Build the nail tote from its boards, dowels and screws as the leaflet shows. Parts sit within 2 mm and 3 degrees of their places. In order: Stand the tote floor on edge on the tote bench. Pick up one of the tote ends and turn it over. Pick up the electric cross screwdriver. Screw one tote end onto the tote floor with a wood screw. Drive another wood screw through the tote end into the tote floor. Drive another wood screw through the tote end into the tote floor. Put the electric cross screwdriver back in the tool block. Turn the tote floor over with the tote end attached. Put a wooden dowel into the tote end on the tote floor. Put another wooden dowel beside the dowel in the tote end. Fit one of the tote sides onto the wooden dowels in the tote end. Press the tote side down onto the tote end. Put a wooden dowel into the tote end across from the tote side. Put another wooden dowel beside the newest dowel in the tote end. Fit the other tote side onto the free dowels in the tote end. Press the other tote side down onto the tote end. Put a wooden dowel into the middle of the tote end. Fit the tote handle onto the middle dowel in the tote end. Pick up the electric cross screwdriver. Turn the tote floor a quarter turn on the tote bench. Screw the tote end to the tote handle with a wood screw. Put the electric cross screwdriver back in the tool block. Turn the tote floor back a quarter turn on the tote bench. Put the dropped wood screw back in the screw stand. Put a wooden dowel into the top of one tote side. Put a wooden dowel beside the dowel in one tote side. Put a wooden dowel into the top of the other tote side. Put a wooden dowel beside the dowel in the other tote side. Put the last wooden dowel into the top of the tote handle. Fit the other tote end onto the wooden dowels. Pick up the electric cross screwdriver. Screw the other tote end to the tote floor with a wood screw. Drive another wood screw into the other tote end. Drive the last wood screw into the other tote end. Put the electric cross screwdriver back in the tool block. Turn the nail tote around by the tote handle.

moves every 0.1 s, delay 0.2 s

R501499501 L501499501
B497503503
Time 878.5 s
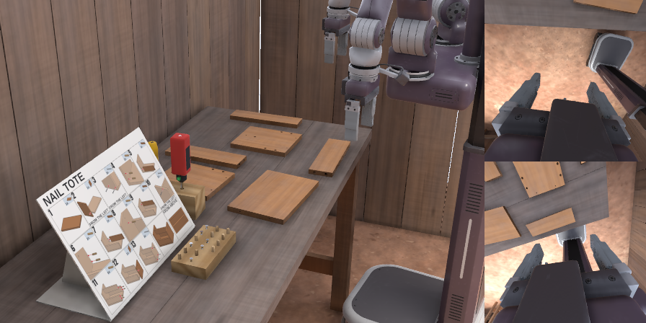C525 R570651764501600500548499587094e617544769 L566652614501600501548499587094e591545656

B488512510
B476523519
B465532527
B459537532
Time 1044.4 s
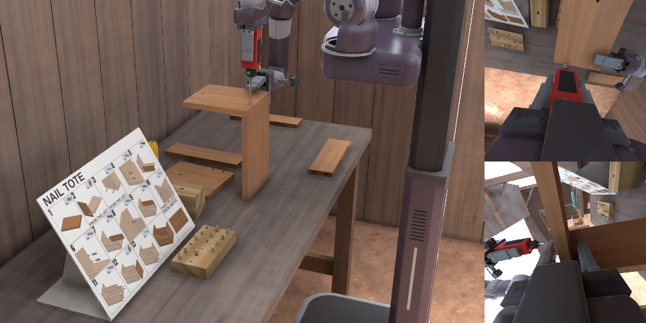C525 R503661702464500407500600499044e534593753 L503626676499600500535500594046e539512655

R514504528503500508500
R511507516507500515500
R508509505509500522500
R507511498511500526500
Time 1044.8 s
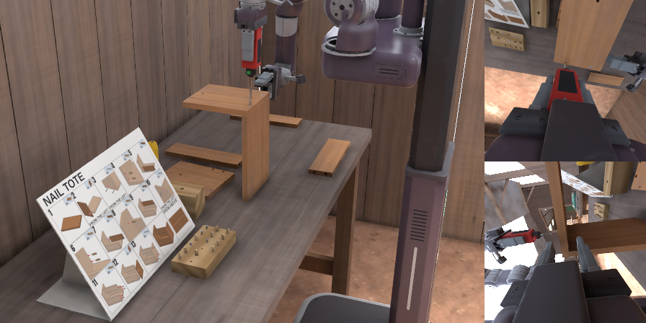C525 R508663714463499407488599504044e539595763 L503626677499600500535501594046e539512655

R507512497511500526500
R507512498511500526500
R507511499511500526500
R507511498511500526500
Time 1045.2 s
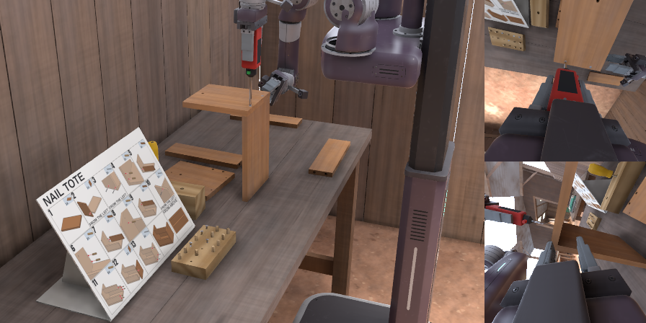C525 R511668713464499407453586517044e542601763 L503626676499600500535500594046e539512655

R507512498511500526500
R506512498511500526500
R506512498511500526500
R506511498511501526500e510511495
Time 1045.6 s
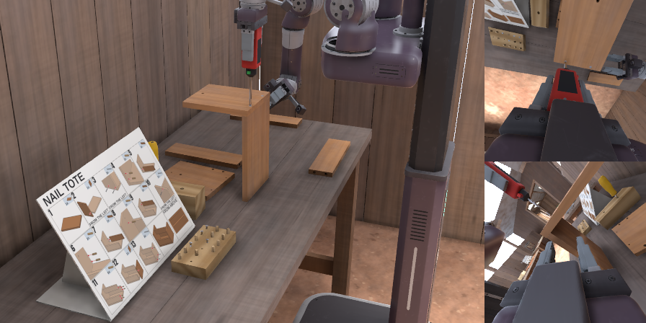C525 R514673713464499407424558528044e544606762 L503626676499600500535500594046e539512655

R506511498512501526500e511511495
R506511498511500525500
R505511496511500524500
R500509486508500519500
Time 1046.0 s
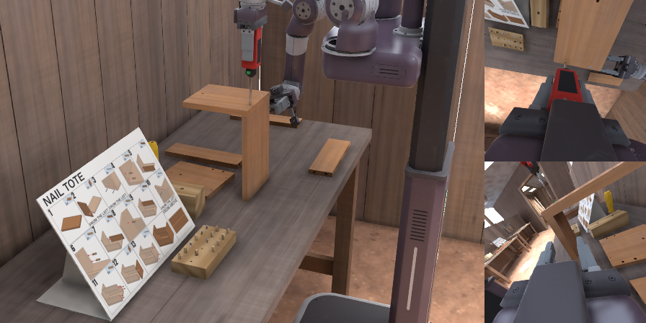C525 R516678712464499407409522535044e548611760 L503626676499600500535500594046e539512655

R494505475505500511500
R489502466502500505500
R485499461
R486499462
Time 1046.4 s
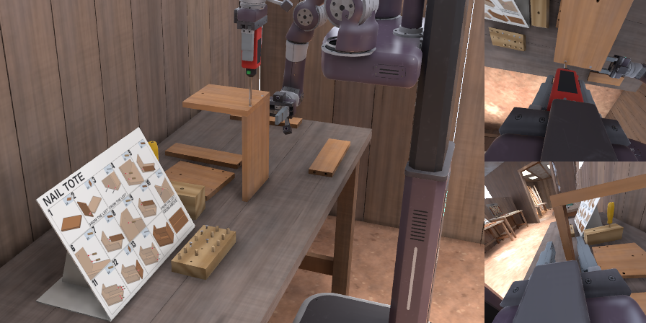C525 R514681703464499407407501536044e546613753 L503626677499600500535501594046e539512655

R488499468
R492499478
R496499488
R499499495
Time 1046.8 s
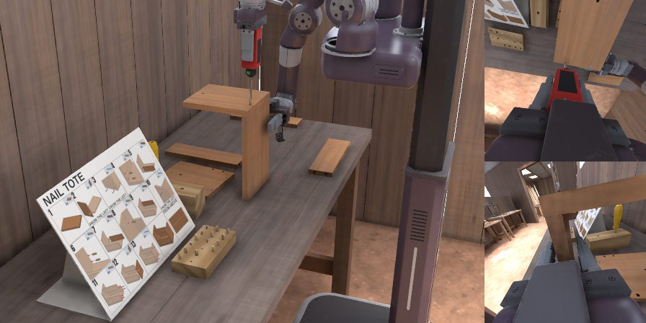C525 R509680690464500407407500536044e542613743 L503626676499600501535500594046e539512655

hold
hold
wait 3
R501500500
hold
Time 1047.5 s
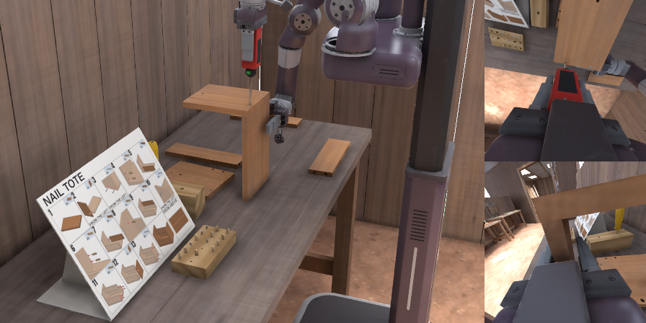C525 R508680689464500407407501536044e542613742 L503626676499600500535500594046e539512655

hold
R501499499500500500460
R501499499500500500460
R501500499500500500460
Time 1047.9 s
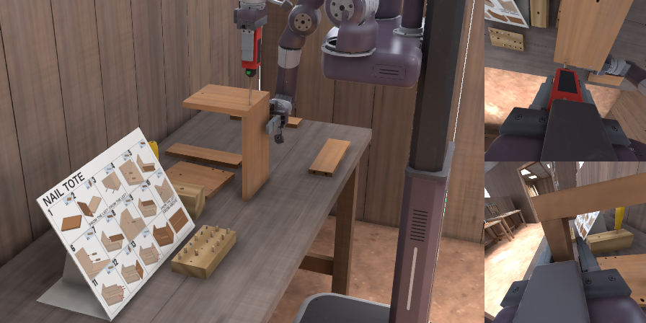C525 R508681689464500407407501536043e542613742 L503626676499600500535500594046e539512655

R502500499500500500490
R502500499500500500490
R502500499500499500490 L501501499500501500500
hold
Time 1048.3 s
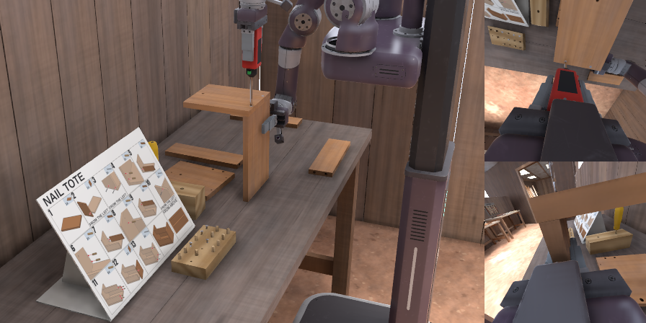C525 R508681689463500407407501537020e542613741 L503626676500600500535500594046e539512655

hold
hold
hold
hold
L501497500
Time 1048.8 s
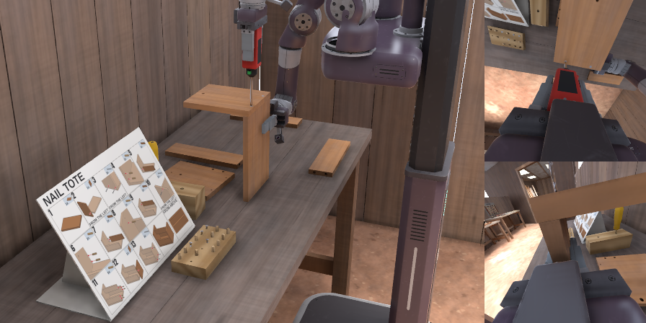C525 R508681689463500407407501537020e542613741 L503626676500600500535500594046e539512655

L501491500
L501482499
L502474499
L502475499
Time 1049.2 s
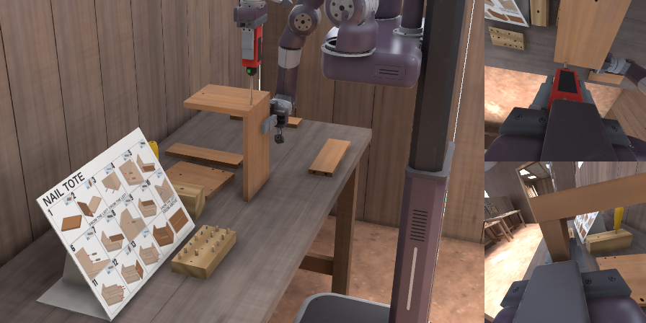C525 R508681689463500407407501537020e542613741 L503622676500600500536500593046e541511654

L502482500
L501490500
hold
hold
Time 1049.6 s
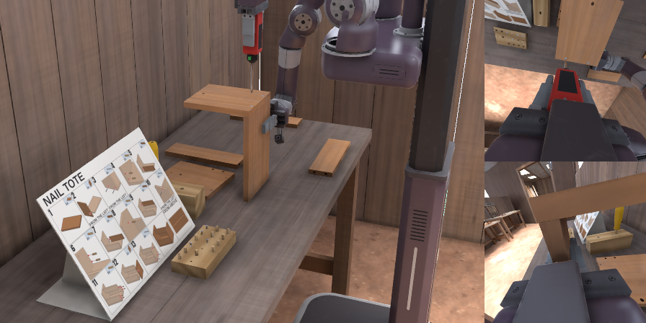C525 R508681689463500407407501537020e542613741 L503615676500600500536500593046e546508651

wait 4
L501499499
hold
hold
hold
L500494497
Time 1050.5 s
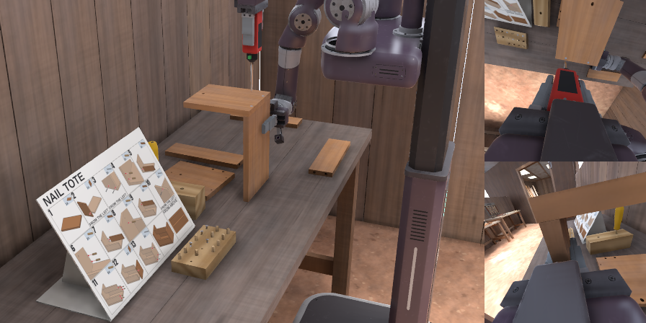C525 R508681689464500407407501536020e542613741 L503615676500600500536500593046e546508651

L498491492
L495491480
L492494468
L487499455
L484504447
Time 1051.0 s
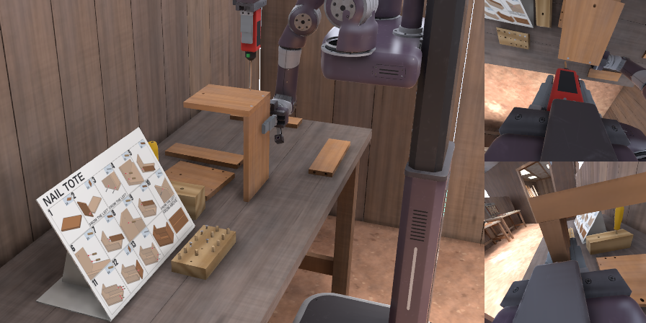C525 R508681689464500407407501536020e542613741 L501613670500600500536500593046e548507648

L485507446
L487506450
L490504462
L494502476
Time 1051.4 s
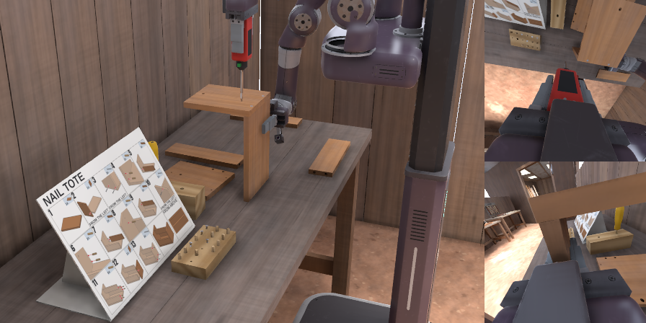C525 R508681689464500407407501536020e542613742 L495615650500600501536498593046e544508644

L498501489
hold
hold
hold
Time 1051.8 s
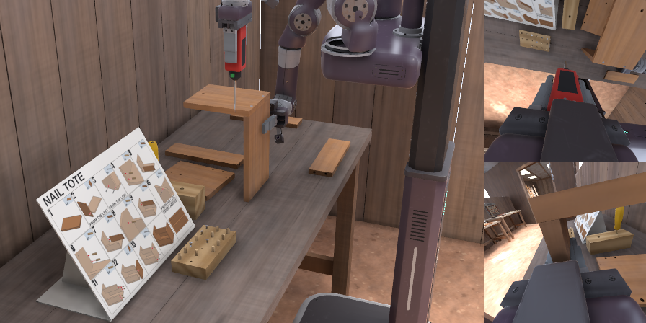C525 R508681689464500407407501536020e542613741 L493616641500600500536500593046e542509642

hold
R502496500
R502492500500500500500
R501484500499500499500
R501478500498500498500
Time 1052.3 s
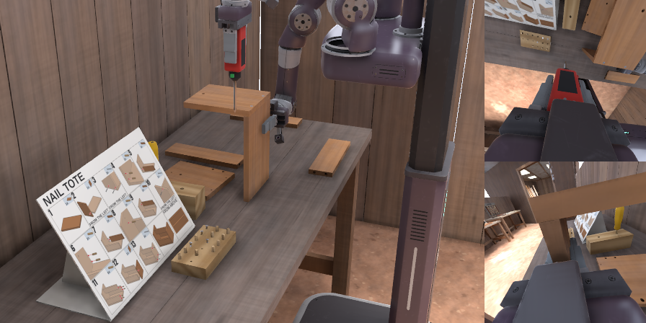C525 R508680689464500407407502536020e542612742 L493617641500600500536500593046e542509642

R504478500495500492500 L503498500
R506482501492500486500
R506487502490500482500 L502498500
R506492503489500479500
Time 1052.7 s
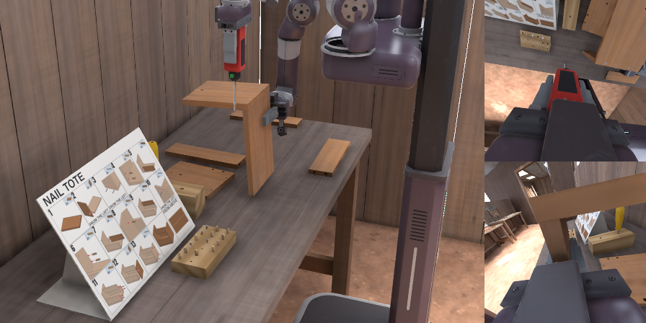C525 R509673689463502407408514537020e540604742 L493616641500600500536500593046e542509642

R505495504489500477500
R505496505489500477500e501500505
R504496505489500477500
R505497505489500477500
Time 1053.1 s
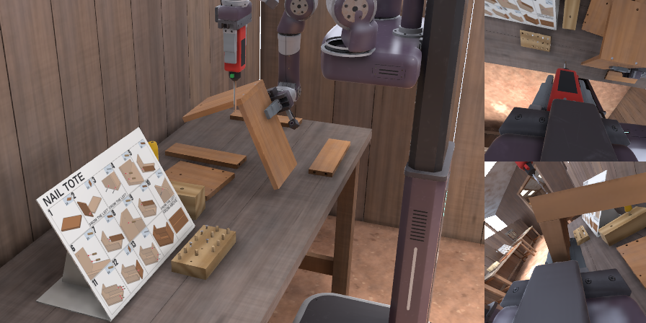C525 R511671690464502407420551532020e539602744 L493616641500600500536500593046e542509642

R504498506489500477500
R504499506489501478500
R505500506489501477500
R506500506489500476500
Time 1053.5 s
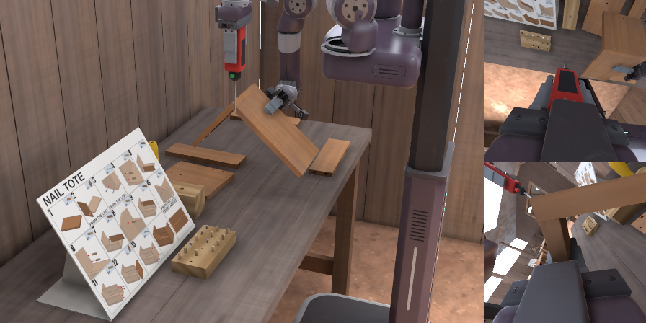C525 R512671693464501407445581522020e538602747 L493616641500600500536500593046e542509642

R506500505489500477500
R506500505489500477500
R506500505489501477500
R506499505489501476500
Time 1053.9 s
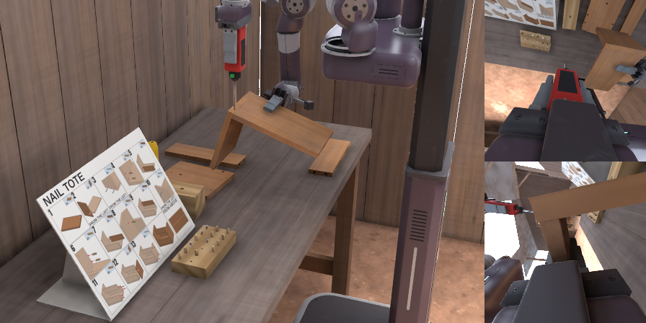C525 R514672695464501407480598509020e537603750 L493616641500600500536500593046e542509642

R508500503489500476500
R509500503489500476500
R509499503489501476500
R510499502489501475500
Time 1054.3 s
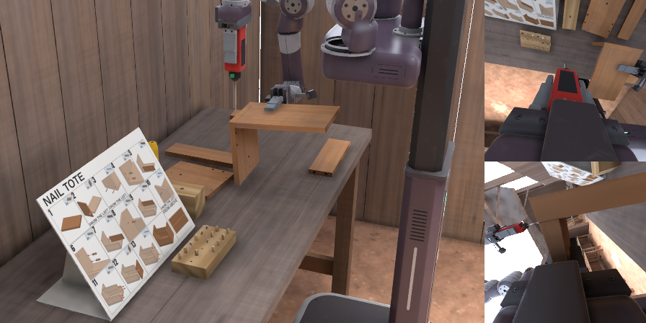C525 R517673697465502406518598495020e537604752 L493616641500600500536500593046e542509642

R511499502488500475500
R512499501488500475500
R513499501489500475500
R514499500489501475500
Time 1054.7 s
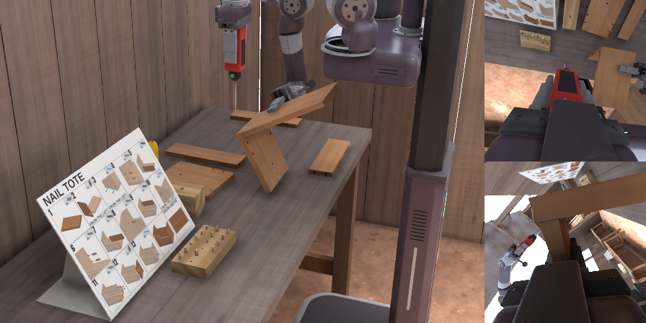C525 R520674698465501406554582481020e537604755 L493616641500600500536500593046e542509642

R515498499488501475500
R515497498488500475500
R516497498489500475500
R517497498489500475500e506503504
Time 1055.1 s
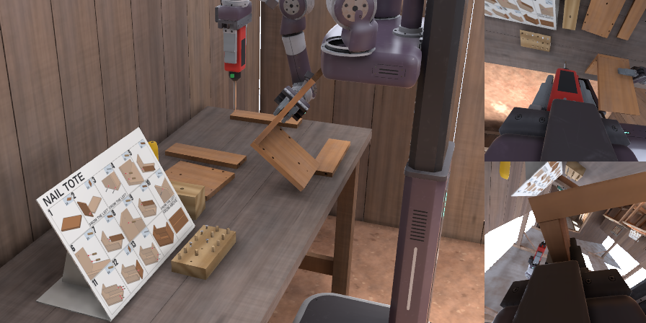C525 R526674698465501406580552470020e537605758 L493616641500600500536500593046e542509642

R517496497489500476500
R516496496490500478500
R513497497492500484500
R509497498494500490500
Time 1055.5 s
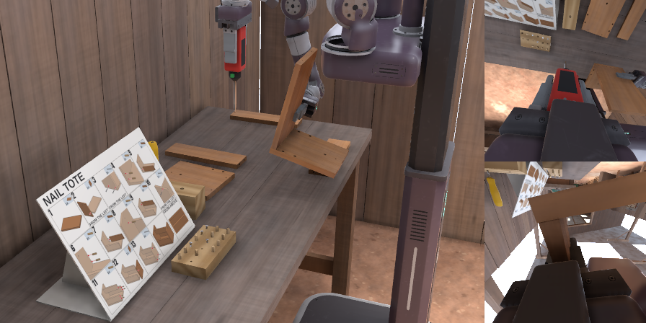C525 R532673697465501406593515466020e539606760 L493616641500600500536500593046e541508642

hold
hold
hold
hold
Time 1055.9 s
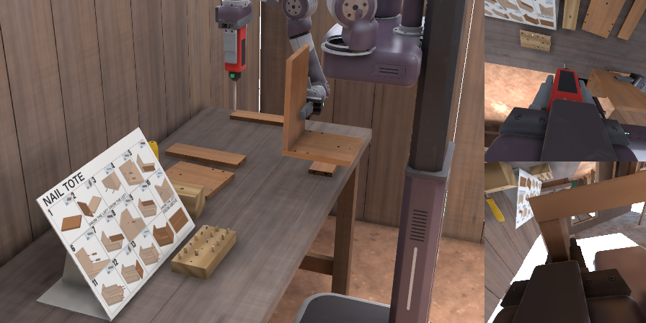C525 R535673696465501406594501465020e539607760 L493616641500600500536500593046e541508642

B504500500
B516501499
B531502499
B542503499
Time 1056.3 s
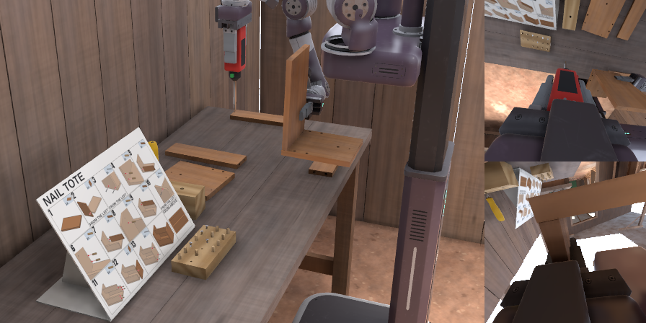C525 R534673697465501406594502465020e537607761 L492616641500600500536500593046e539508643

L492501503499500499500 B545503499
B539502499
B526501499
hold
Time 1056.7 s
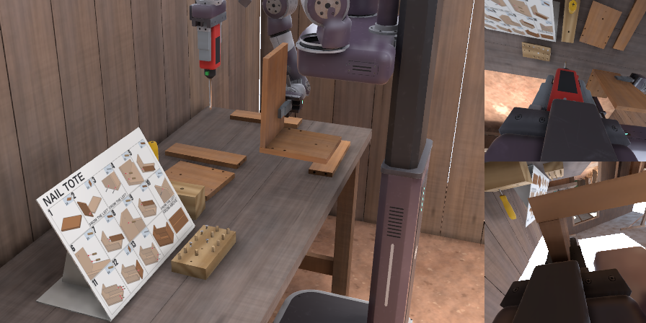C525 R514674703465501406594501465020e521607766 L472617647501600499536500593046e522508648

R511495497
hold
hold
hold
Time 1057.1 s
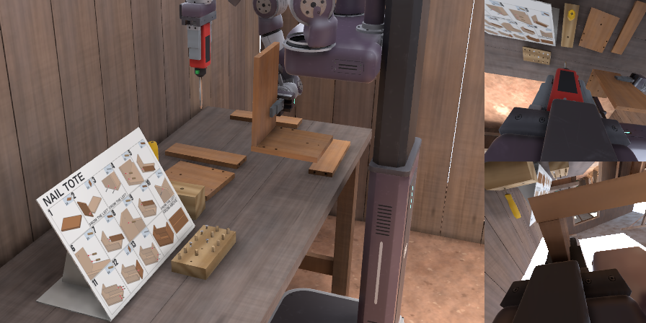C525 R516673702465501406594502465020e519607767 L473616647499600500536500593046e521508649

hold
hold
hold
hold
